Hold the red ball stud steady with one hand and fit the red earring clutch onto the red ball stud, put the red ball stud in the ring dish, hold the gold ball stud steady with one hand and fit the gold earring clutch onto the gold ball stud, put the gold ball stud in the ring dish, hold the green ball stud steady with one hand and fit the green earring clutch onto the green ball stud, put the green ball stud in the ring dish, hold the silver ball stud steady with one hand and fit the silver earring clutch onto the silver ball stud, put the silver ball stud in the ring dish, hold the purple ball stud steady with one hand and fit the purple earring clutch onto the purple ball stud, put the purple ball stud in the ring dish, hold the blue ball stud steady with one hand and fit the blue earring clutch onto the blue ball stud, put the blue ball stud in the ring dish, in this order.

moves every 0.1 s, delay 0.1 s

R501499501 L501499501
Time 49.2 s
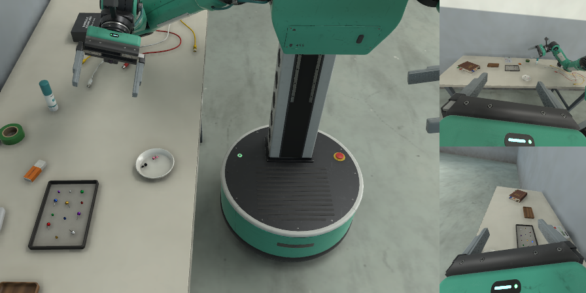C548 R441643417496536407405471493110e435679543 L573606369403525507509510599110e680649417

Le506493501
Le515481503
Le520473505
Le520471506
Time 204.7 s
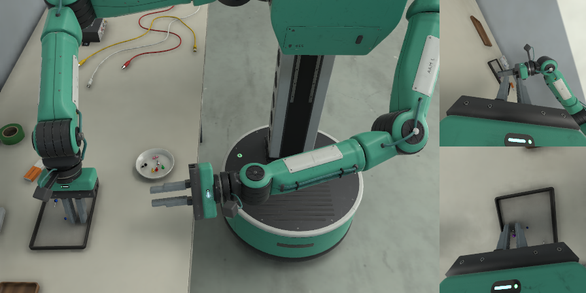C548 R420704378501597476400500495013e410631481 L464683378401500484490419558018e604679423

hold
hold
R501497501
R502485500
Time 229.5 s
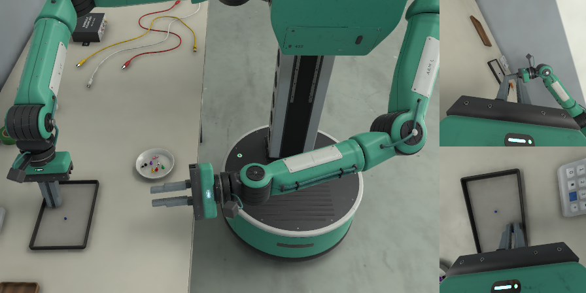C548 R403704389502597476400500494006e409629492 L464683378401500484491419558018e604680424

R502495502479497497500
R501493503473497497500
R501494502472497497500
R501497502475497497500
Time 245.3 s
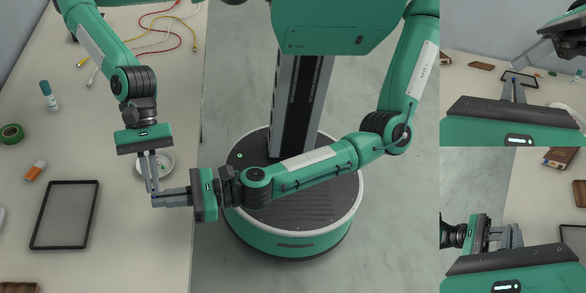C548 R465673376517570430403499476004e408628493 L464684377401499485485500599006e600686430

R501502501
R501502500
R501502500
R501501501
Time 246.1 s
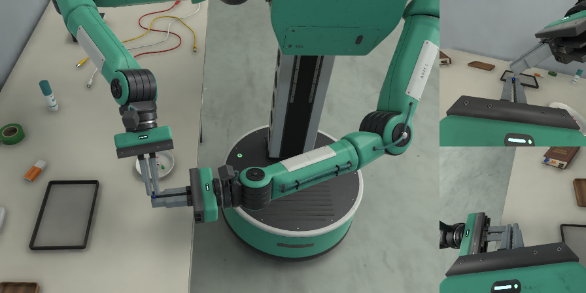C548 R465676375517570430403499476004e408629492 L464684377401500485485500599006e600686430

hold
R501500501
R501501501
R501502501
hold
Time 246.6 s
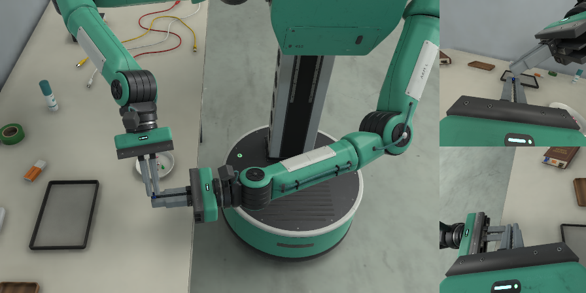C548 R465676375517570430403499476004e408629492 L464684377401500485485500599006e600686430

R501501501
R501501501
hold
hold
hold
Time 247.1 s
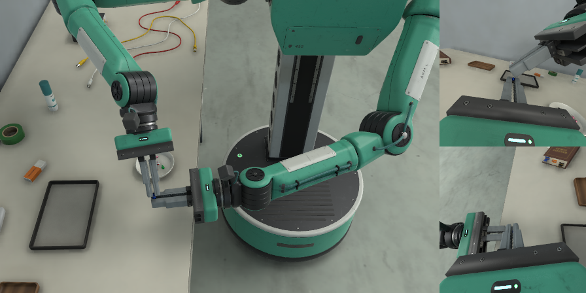C548 R465677375517570430403499476004e408629492 L464684377401500485485500599006e600686430

R501501501
R501502501
hold
hold
hold
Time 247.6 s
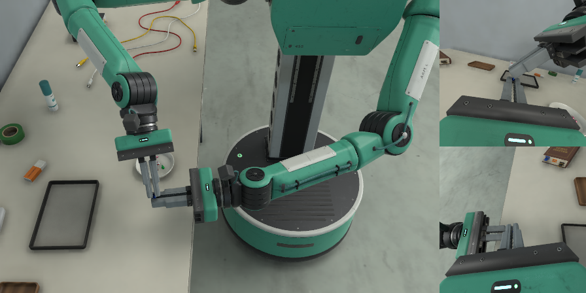C548 R465677375516570430403499476004e408629492 L464684377401499485485500599006e600686430

R501499501
R501498501
hold
hold
hold
R501498501
R501497501
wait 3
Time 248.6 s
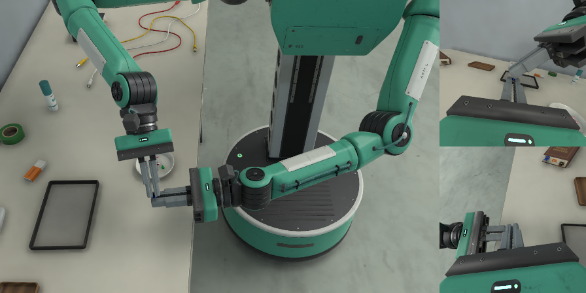C548 R465677375516570430403499476003e409629492 L464684377401499485485500599006e600686430

L501499501500500499515
L501499501500500499512
hold
hold
R498497501
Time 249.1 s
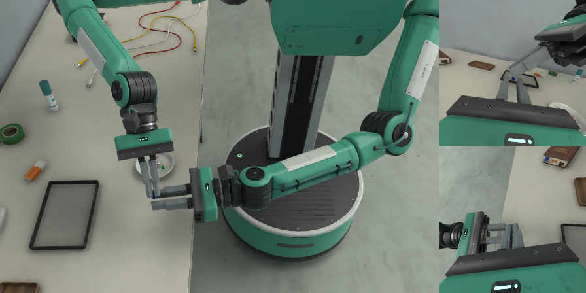C548 R465677375516570430403499476003e408629492 L464684377401500485485500599018e601685429

R493493500
R490492504
R489494513
R493499526499500500500
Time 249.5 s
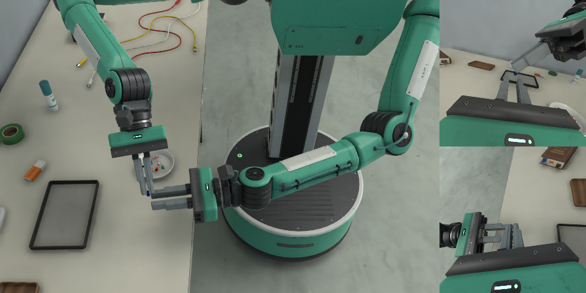C548 R462675376517570430403499476003e408627494 L464684377401500485485500599018e601685429

R498507540497500499500
R503513548496500499500
R505515551495499498500
R506516550495499498500e507478536
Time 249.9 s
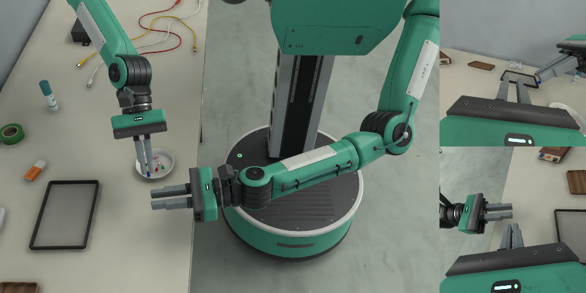C548 R460679393517566427403499476003e408616508 L464684377401500485485500599018e601685429

R506517550495499498500e508489538 L501499501
R505518542496499498500e507500532
R504518531498499499500
R503517522499499500500
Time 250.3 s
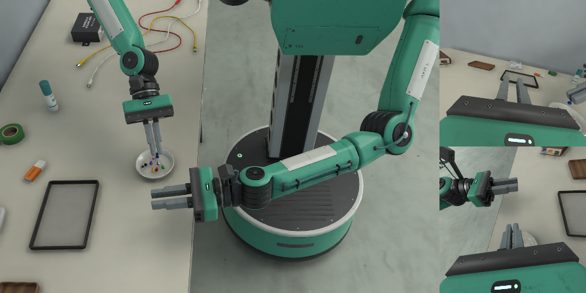C548 R462686411520560423403500475003e411610524 L464684377401500485485500599018e601685429

R502517519499499500500
R502517514498500500500
R502518507499500500500
R501515503
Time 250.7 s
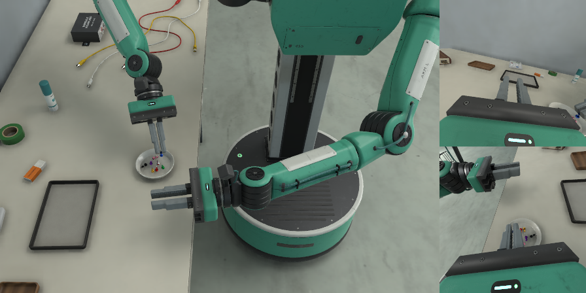C548 R463694418520558421403500475004e413618533 L464684377401500485485500599018e601685429

hold
hold
hold
hold
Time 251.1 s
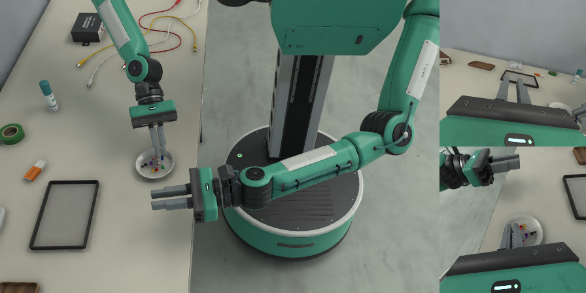C548 R463697418520559422403500475003e413623534 L464684377401500485485500599018e601685429

hold
R501503500
R502506500
R501507500
R501506501
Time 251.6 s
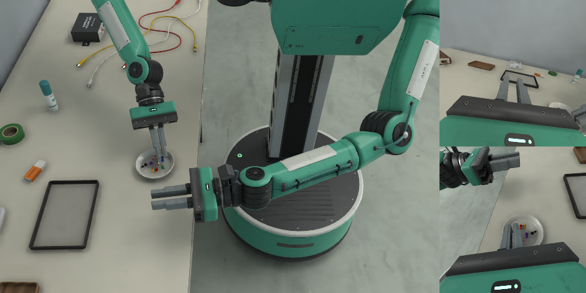C548 R463698418520559422403500475003e413625534 L464684377401500485485500599018e601685429

R501504501
R500503501
hold
hold
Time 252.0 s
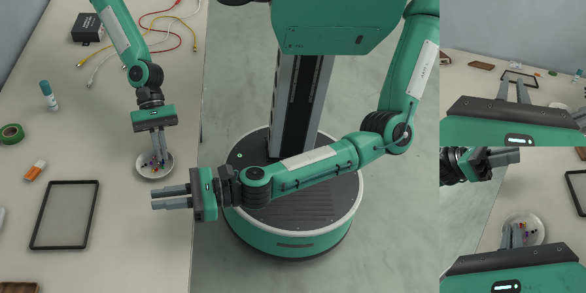C548 R463701418520559422403500475003e413628534 L464684377401500485485500599018e601685429

hold
R501499501500500500514
R501499501500500500511
hold
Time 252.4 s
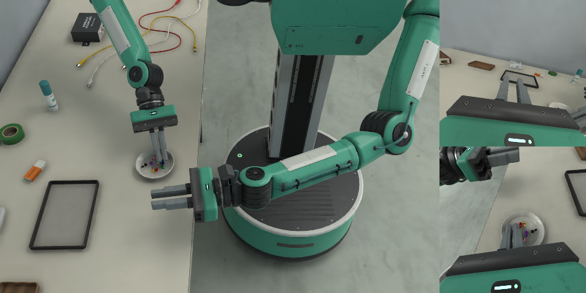C548 R463701418520559422403500475003e413628535 L464684377401500485485500599018e601685429

hold
hold
R501495502
R501490503e502498506 L502498501500500500540
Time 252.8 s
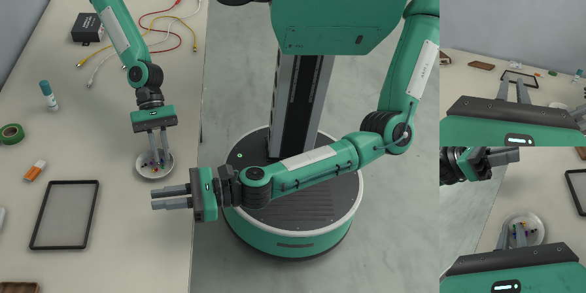C548 R463701418520559422403500475014e413628535 L464684377401500485485500599018e601685429

R500483504e502492508 L509493502500500500540
R500476502501500501540e501487505 L518486504499500500530
R500469504506500502540 L529479504
R498461508511501503540e503467504 L537473506
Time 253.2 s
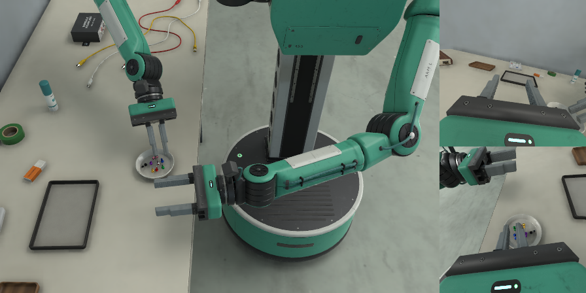C548 R462693419520560423403500475029e414620537 L469680378401500485485500599060e610683424

R498459514514500504520 L534476506500500501500
R498459517513500504500 L525481505
R497467516510500502500 L513488504
R497477512
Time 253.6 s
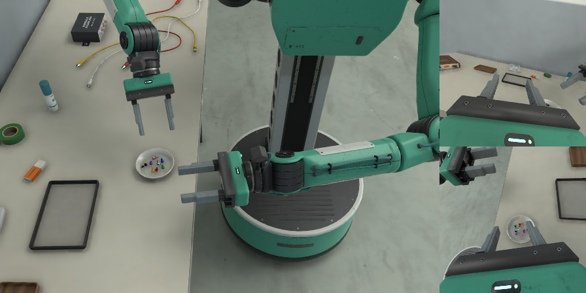C548 R461678424516574434403499475060e417610541 L481672379401499484484500599060e623676416

R498487506
R499495502500500500500
hold
R501499501
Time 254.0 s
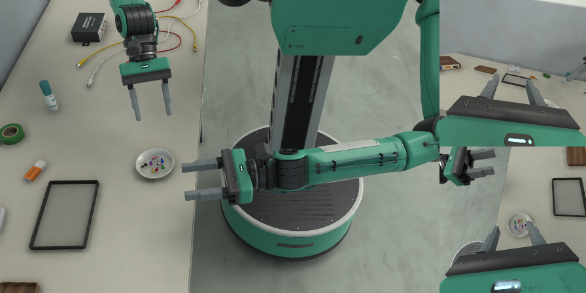C548 R460672427516577438403500475060e419607545 L482671379401500485485500599060e625675415

hold
L501498502
hold
hold
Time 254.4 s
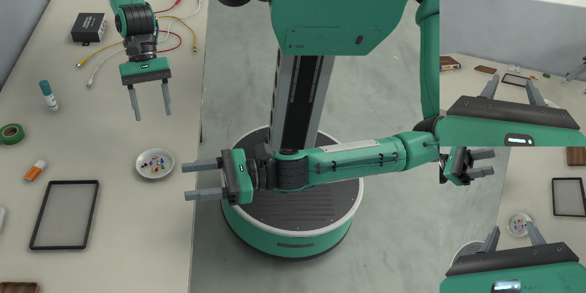C548 R460672427516577438403500475060e419606545 L482671380401499485485500599060e625675415

hold
hold
hold
hold
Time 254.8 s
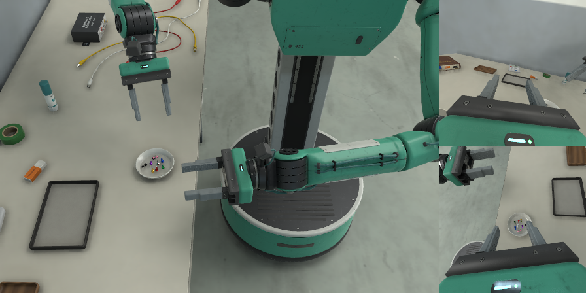C548 R460672427516577438403500475060e419607545 L482671380401499485485500599060e625675415

hold
hold
hold
hold
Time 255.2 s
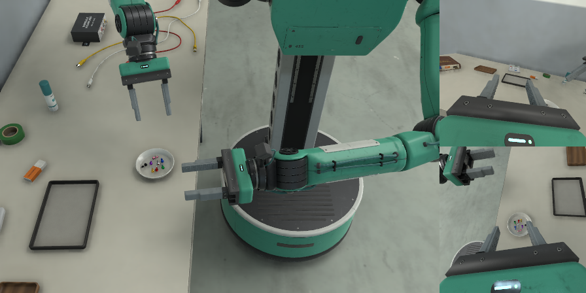C548 R460672427516577438403500475060e419607545 L482671380401500485485500599060e625675415

done
